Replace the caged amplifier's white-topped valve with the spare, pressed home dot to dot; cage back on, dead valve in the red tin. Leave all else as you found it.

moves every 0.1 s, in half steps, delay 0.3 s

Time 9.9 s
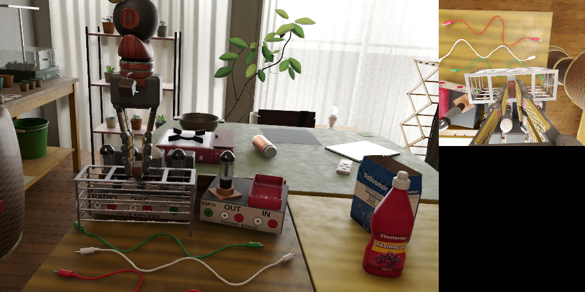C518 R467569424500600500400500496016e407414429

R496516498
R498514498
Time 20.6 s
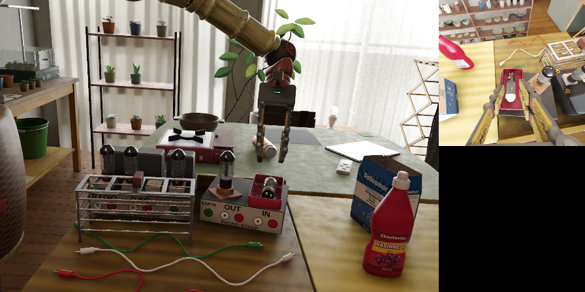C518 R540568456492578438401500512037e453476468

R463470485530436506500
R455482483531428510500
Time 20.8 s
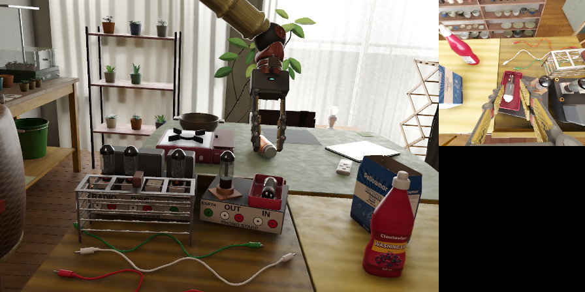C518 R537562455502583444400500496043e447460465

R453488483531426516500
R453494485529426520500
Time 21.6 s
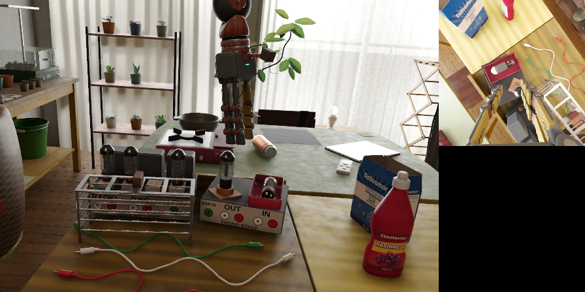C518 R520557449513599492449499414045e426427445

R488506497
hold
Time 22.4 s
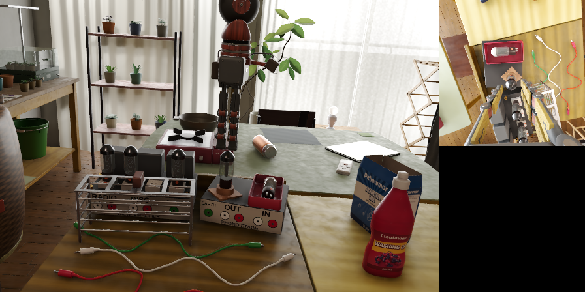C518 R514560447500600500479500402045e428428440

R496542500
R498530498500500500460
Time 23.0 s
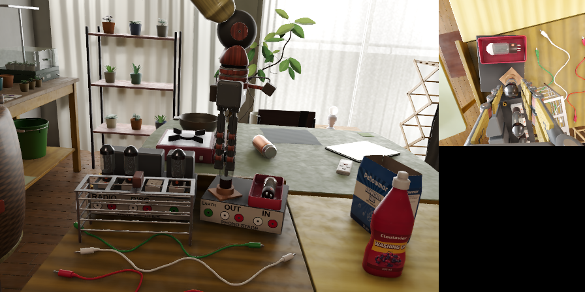C518 R513572447499600500480500402045e433434441

R498496500500500500460
hold
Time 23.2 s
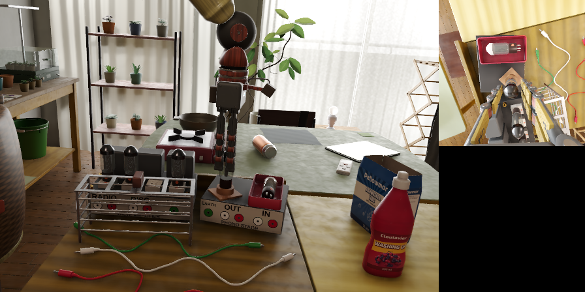C518 R514572447500600500480500402044e433435441

hold
hold
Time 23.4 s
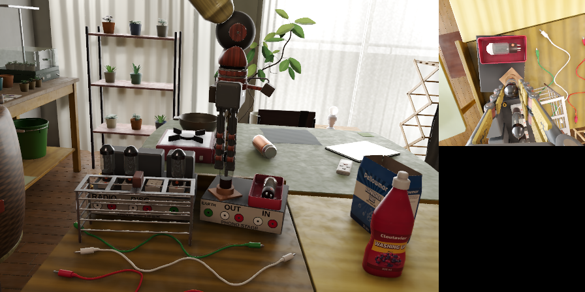C518 R513572447500600500480500402032e433435441

hold
R496494498
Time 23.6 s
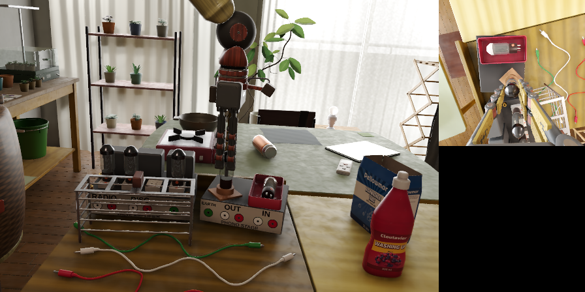C518 R513572447500600500480500402031e433435441

R496482498
R496466500500502500500
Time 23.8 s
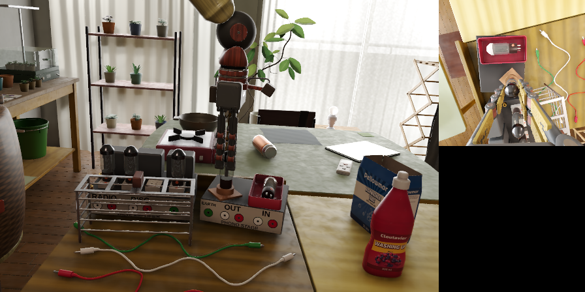C518 R514572447500600500480500402031e433435441

R496440500500504500500
R488420501500510500500
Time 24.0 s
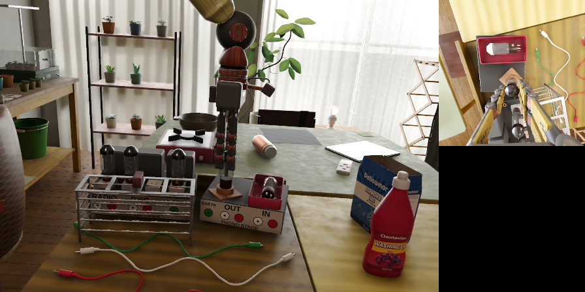C518 R513572447500600500480500402031e433435441

R468404502500530500500
R444404502500552502500
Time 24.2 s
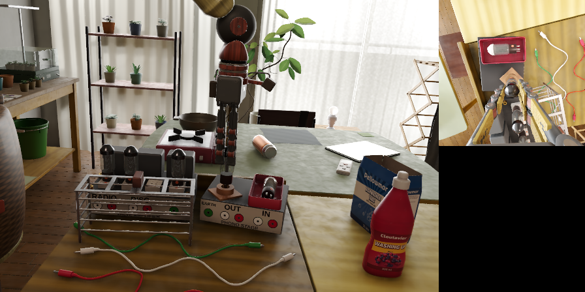C518 R513568447500600500479500402031e432433441

R421420504500574502500
R407444505500590502500
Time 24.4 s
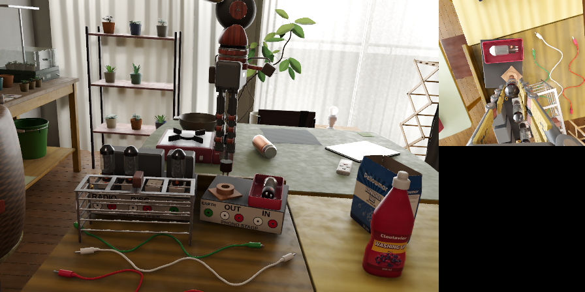C518 R512560447501600500474500403031e428429441

R401468507500598502500
R399484507502600502500
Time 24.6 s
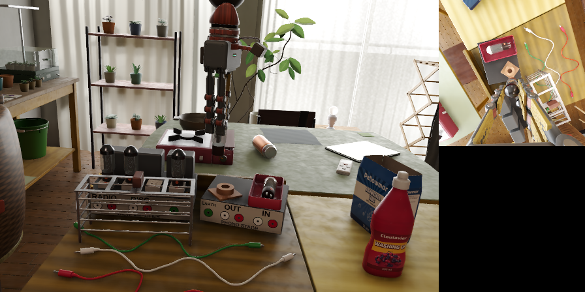C518 R506550448501600500454500411031e421422440

R399500507502600502500
R403516505502596504500
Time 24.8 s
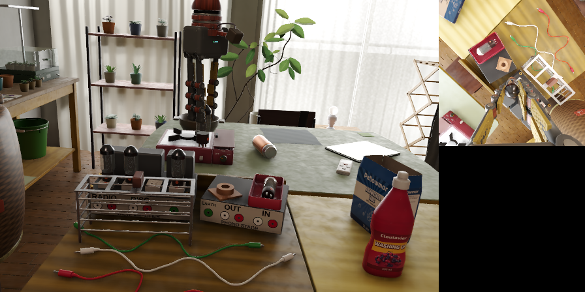C518 R496545449501600500427501431031e412416440

R420544502500580504500
R442570502500558502500
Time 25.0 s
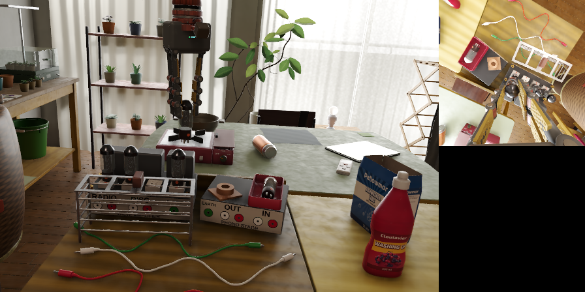C518 R486544450501600500408501461031e405411440

R468582502500532502500
R488574501
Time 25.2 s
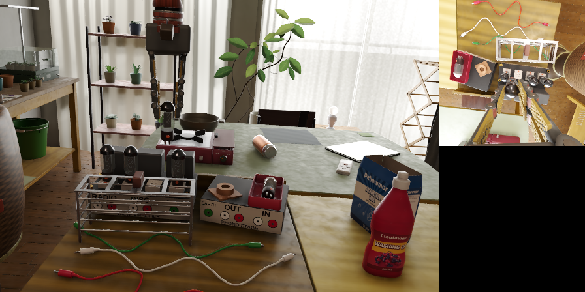C518 R476547450501600500400501494031e398409440

R496552498
R496532498
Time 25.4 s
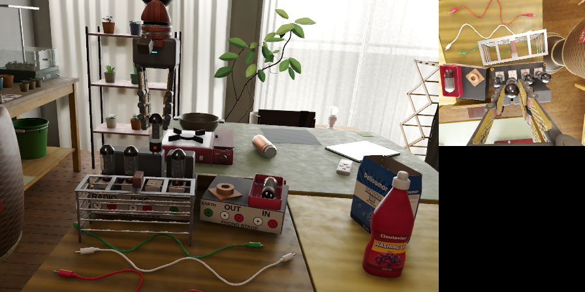C518 R471555450500600500401500512031e399410440

R496510498
hold
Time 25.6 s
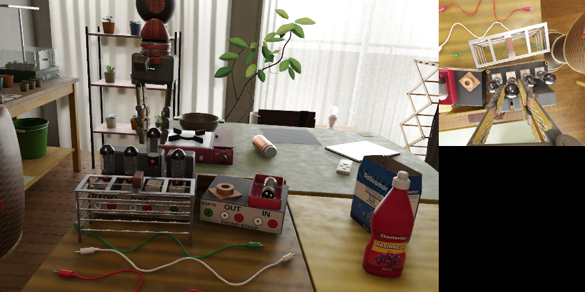C518 R471563451499600500401499514031e403413441

R498496500
hold
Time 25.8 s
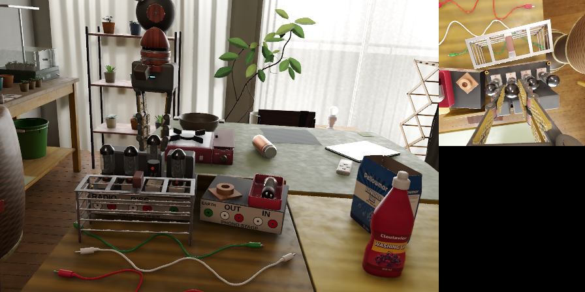C518 R471566450499600500401499514031e406415441

hold
hold
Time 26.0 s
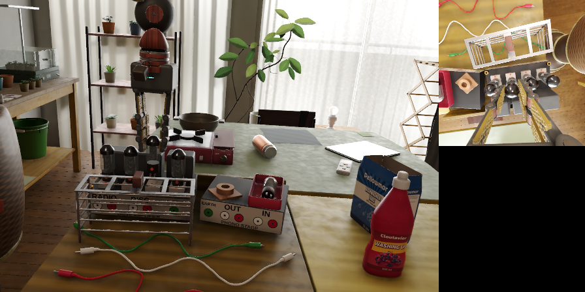C518 R471566450499600500401499514031e406415442

R500504500500504498500
R500512502500506498500
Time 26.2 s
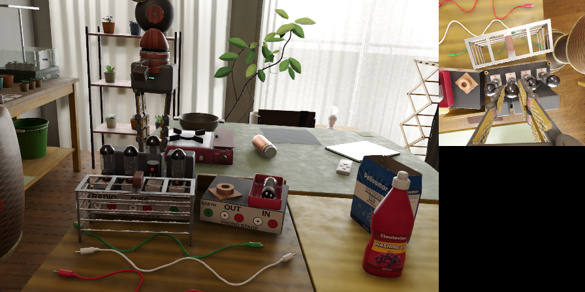C518 R471566451499600500401499514031e406415442

R500516502
R500514500
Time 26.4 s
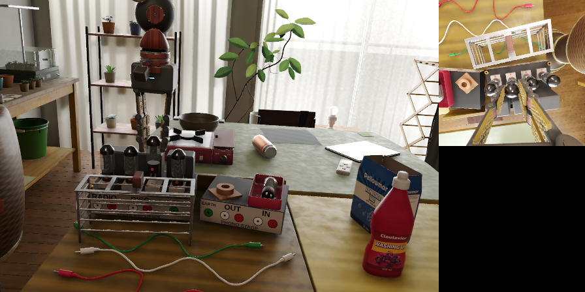C518 R471566451499600500401499514031e406415442

R498510498
R496504498
